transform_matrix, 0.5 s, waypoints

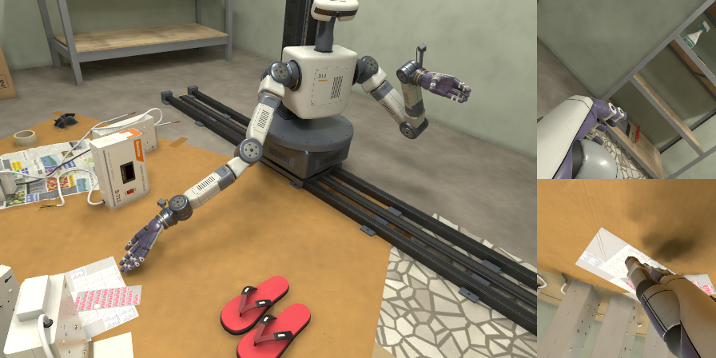R 371 -911 130, 14 -95 28, 23 -24 -94, 29, tips 56 104 74, 27 142 99, 5 153 102, -17 145 97, -40 123 85. L 539 197 589, 81 -58 -7, -58 -81 -4, 96, tips 15 12 123, 21 -106 124, 4 -106 125, -13 -107 122, -28 -104 102. Base. Camera 1329 -905 962, -74 40 -55, 44 90 7
right matrix: -0.963 0.231 0.136 0.371 -0.193 -0.245 -0.950 -0.911 -0.186 -0.942 0.281 0.130; gripper: 0.029; thumb: 0.056 0.104 0.074; index: 0.027 0.142 0.099; middle: 0.005 0.153 0.102; ring: -0.017 0.145 0.097; little: -0.040 0.123 0.085
left matrix: 0.032 -0.585 0.811 0.539 -0.073 -0.810 -0.582 0.197 0.997 -0.041 -0.068 0.589; gripper: 0.096; thumb: 0.015 0.012 0.123; index: 0.021 -0.106 0.124; middle: 0.004 -0.106 0.125; ring: -0.013 -0.107 0.122; little: -0.028 -0.104 0.102
base: 0.000 0.000 0.000

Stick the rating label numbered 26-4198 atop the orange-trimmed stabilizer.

right matrix: -0.964 0.230 0.137 0.340 -0.193 -0.246 -0.950 -0.920 -0.184 -0.942 0.282 0.131; index: 0.027 0.144 0.096
left matrix: 0.032 -0.585 0.811 0.539 -0.073 -0.810 -0.582 0.197 0.997 -0.040 -0.068 0.589
base: 0.029 0.008 0.000
